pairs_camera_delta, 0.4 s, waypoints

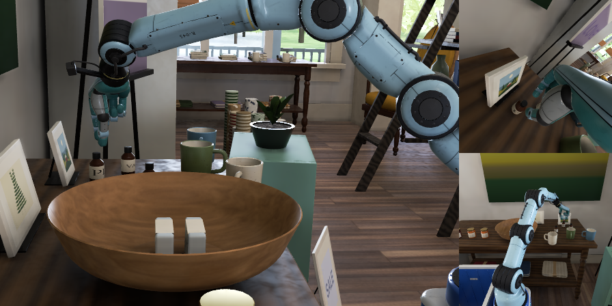R -302 -39 1381, -6 96 28, -37 -28 88, 17, tips 18 31 148, 18 80 149, 7 52 88, -12 48 79, -25 47 71. Camera 404, 4 -97 -23

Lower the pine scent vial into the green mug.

position x=-12 y=+32 z=+9 rotation rx=-2.8 ry=-0.1 rz=-1.0 grip=+1 thumb thumb_x=+0 thumb_y=+0 thumb_z=+0 index index_x=+0 index_y=+0 index_z=+0 middle middle_x=+0 middle_y=+0 middle_z=+0 ring ring_x=+0 ring_y=+0 ring_z=+0 little little_x=+0 little_y=+0 little_z=+0
